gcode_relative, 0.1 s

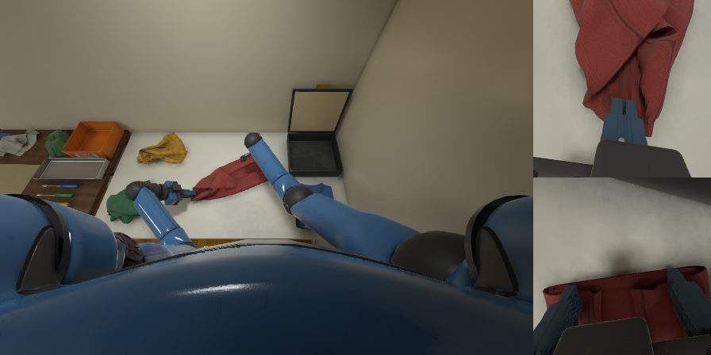R 583 -5 19, 13 -27 -95, -90 -44 0, 92. L 404 354 28, 27 -54 -80, -90 -44 0, 2. Base. Head 0 63. Camera 93 0 811, 46 0 -89, 0 -100 0

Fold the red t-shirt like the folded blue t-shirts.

T1 G91 G1 X2.1 Y0.5 Z-0.3 A-0.2 B0.0 C1.0 S92.1
T2 G91 G1 X-3.8 Y-2.6 Z0.3 A0.3 B0.2 C1.1 S0.9
